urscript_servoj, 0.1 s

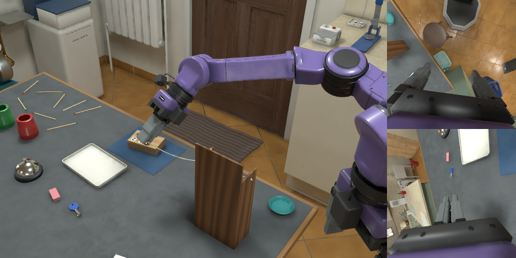R joints 124 66 40 55 130 56 10, 650 -583 1048, 69 21 -69, -56 -45 -70, 8. L joints 151 -2 58 78 8 -102 88, 419 -63 1197, 0 0 -100, 0 100 0, 94. Torso joints 751. Camera 716 237 1672, -18 -79 -59, -98 22 1
servoj([2.1569, 1.1444, 0.7041, 0.9674, 2.2762, 0.9709, 0.1807]) # right
rq_move(234) # right
servoj([2.6322, -0.0352, 1.0040, 1.3584, 0.1416, -1.7741, 1.5369]) # left
rq_move(0) # left
set_torso([0.751])

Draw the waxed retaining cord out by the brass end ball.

servoj([2.0638, 1.1531, 0.7373, 0.9467, 2.3396, 0.9873, 0.0946]) # right
rq_move(254) # right
servoj([2.6309, -0.0369, 1.0037, 1.3556, 0.1422, -1.7754, 1.5370]) # left
